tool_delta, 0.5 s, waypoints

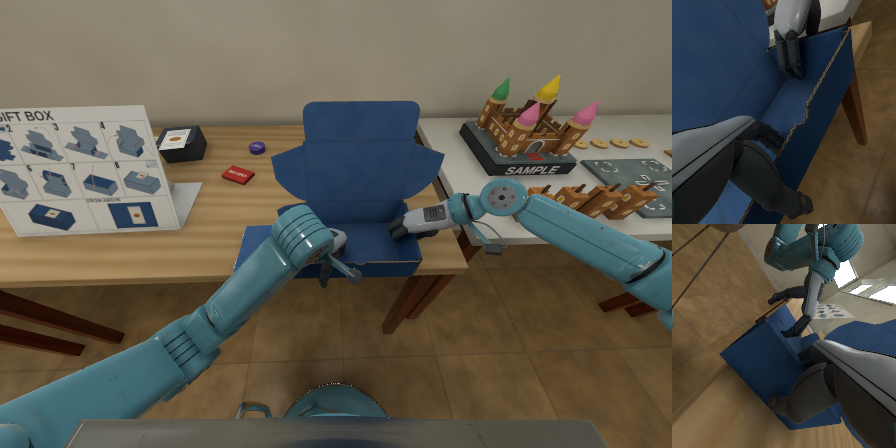R 171 468 329, -14 96 24, -99 -15 1, 15, tips 16 34 123, 21 64 125, 5 64 126. L -10 476 251, -7 99 -15, -34 -17 -92, 79, tips 16 -2 124, 21 -101 124, 4 -92 125. Base. Head 0 52. Camera 1301, 0 78 62, 100 0 0

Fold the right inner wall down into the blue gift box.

R498499498497500501485t502520493i499486497m500487495 L497504518491499500497t500500500i500506501m500499501 B500500500
